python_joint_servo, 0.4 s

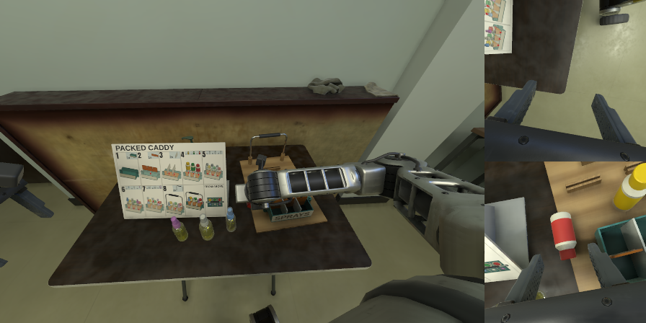R joints 55 45 -81 125 -151 91 -89, 418 -165 88, 51 -12 -85, -23 -97 0, 60. L joints 98 71 -88 118 -84 97 -62, 370 301 241, 0 0 -100, -94 33 0, 75. Torso joints 396. Base. Head -19 41. Camera 120 -27 527, 71 -25 -66, -33 -95 0
right.servo_j([0.963, 0.783, -1.421, 2.184, -2.635, 1.590, -1.551])
right.gripper.move(0.060)
left.servo_j([1.702, 1.247, -1.542, 2.068, -1.458, 1.688, -1.082])
left.gripper.move(0.075)
torso.move(0.396)
base.move(0.000, 0.000, 0.000)
head.move(-0.332, 0.721)

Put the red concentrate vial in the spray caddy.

right.servo_j([0.942, 0.772, -1.441, 2.111, -2.666, 1.525, -1.564])
